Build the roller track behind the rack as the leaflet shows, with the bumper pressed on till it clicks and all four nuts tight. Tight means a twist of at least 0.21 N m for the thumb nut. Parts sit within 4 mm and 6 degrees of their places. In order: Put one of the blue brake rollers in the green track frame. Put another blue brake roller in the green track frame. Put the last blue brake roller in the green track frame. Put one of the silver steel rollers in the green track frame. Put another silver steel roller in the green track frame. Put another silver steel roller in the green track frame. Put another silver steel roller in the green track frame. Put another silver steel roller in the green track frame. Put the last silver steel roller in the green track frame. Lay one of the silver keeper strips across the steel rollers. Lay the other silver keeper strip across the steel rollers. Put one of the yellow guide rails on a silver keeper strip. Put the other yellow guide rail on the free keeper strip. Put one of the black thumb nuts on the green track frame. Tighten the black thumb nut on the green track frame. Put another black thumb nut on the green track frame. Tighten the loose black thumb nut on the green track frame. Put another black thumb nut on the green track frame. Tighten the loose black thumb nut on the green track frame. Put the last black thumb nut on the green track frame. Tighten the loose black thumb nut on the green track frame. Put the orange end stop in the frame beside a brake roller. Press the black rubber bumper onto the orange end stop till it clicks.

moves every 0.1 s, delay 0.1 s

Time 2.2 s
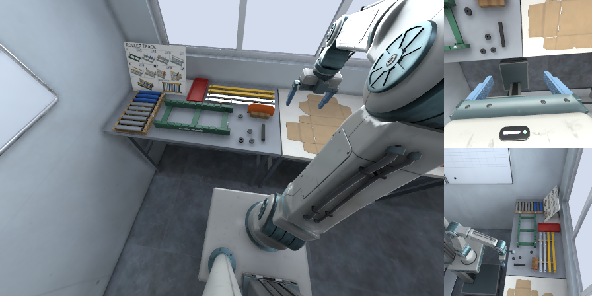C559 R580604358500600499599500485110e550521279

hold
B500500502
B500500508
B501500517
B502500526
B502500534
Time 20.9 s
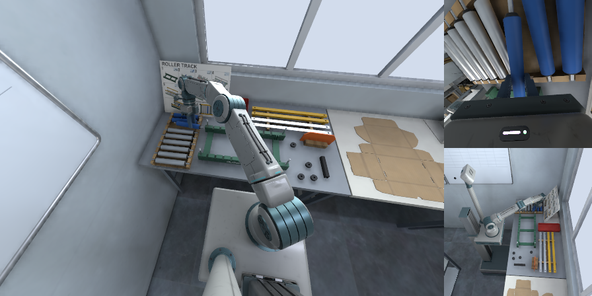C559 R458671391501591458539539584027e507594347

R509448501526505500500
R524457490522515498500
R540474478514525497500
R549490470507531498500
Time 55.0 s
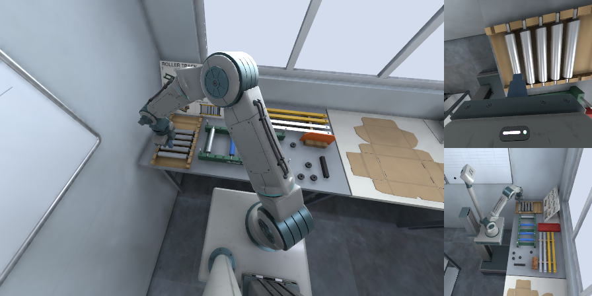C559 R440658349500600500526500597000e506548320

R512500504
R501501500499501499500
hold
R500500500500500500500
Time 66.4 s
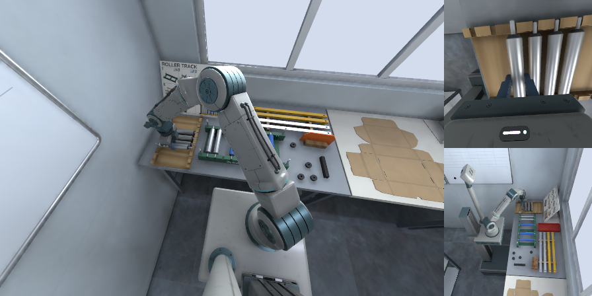C559 R437671357500600499514501599027e500561328

R528455503500518500500
R542473504500526499500e528472486
R549490505500531499500
R552499506499533500500
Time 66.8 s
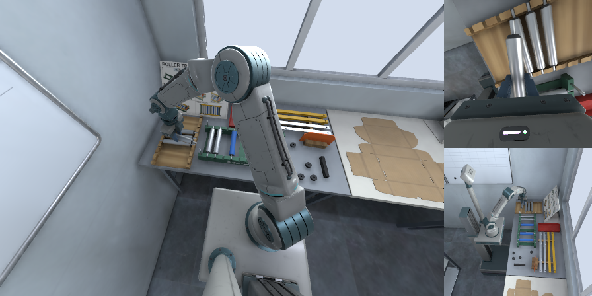C559 R447656358500600500536500593027e510548321

R552499506500534500500
R552499505500534500500
R552499505500533499500
R552500506499533499500
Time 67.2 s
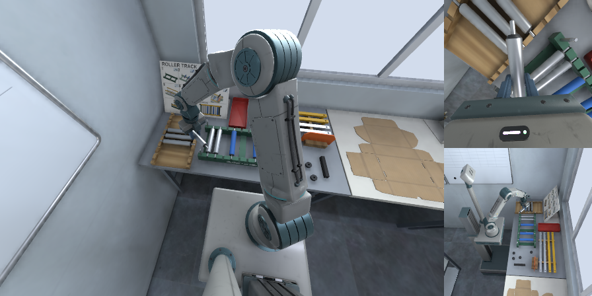C559 R471655360500600500580500560027e519540316

R552499506500533500500
R552500505500533500500
R551502505500532499500
R544511505500529499500
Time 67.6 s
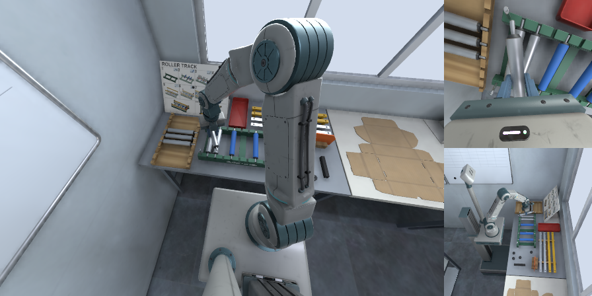C559 R493656362500600499599500516027e527535311

R535521504500523500500
R523530502500515500500
R513533501500508500500
R505526501
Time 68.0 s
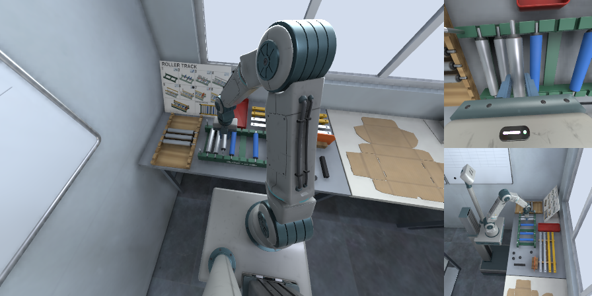C559 R505665363500600499599500487027e529536314

R501517500
R500507500
R500502500
hold
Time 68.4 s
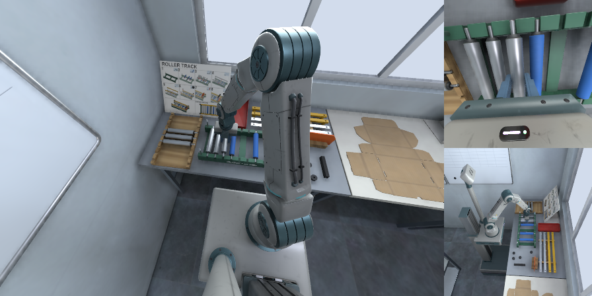C559 R506672363500600499599500486027e528540319

hold
R501505499
R501511499
R500513500
R500510501
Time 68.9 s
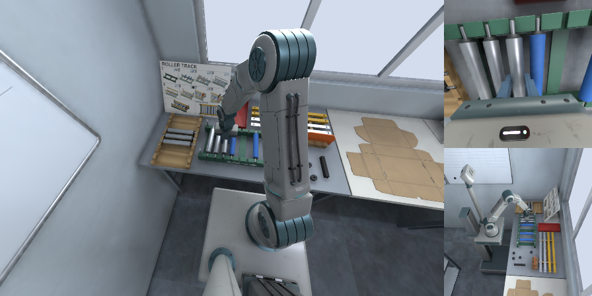C559 R506675363500600499599500486027e527541320

R500505500
hold
hold
hold
R500501500500500500515
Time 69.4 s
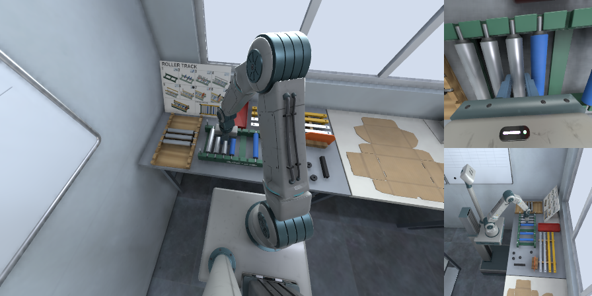C559 R506677363500600499599500486027e527543322

R500501500500500500505
hold
hold
R500494499
